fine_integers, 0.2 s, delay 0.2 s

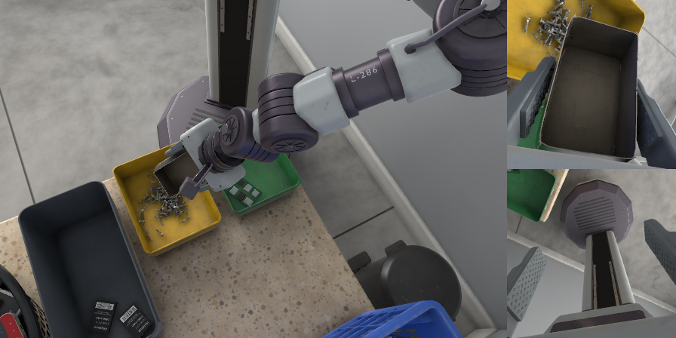R 307 -38 398, 0 0 -100, 0 -100 0, 104. L 475 72 121, 4 -53 -85, -50 -74 44, 71. Camera 727 240 774, -42 -6 -91, -30 95 8
30720,-3849,39799,-31411,-23,22,10400,47505,7248,12055,25165,-6589,2379,7081

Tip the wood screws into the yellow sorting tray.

30689,-3814,39808,-31407,-22,-1,10400,51984,10714,11192,24126,-9116,5873,6561
